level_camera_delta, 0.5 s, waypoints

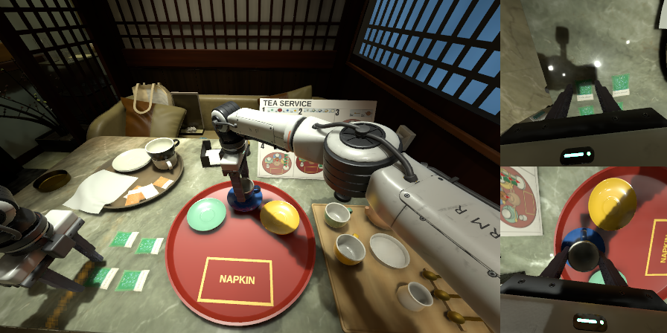R -21 455 407, 13 99 -3, -19 0 -98, 69. L -397 481 162, 0 100 1, 5 -1 100, 55. Base. Camera 515, 0 66 75, 100 0 0

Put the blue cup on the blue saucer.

R501516500500500500490 L500500500500500500500 B500500500
